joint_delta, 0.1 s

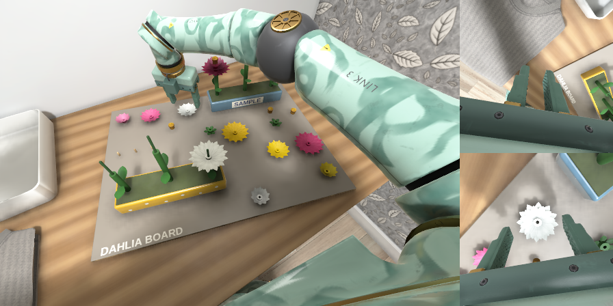R joints 108 2 -111 41 -109 91 -129, 696 -98 836, 14 -11 -98, -63 -78 0, 71. L joints 141 77 -96 125 -119 139 -144, 381 343 1031, 0 0 -100, 61 -79 0, 21. Torso joints 204. Base. Head -24 54. Camera 195 -30 1226, 54 -24 -81, -41 -91 0

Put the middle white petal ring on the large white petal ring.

R493497500495499495501500 B500500500 E501500
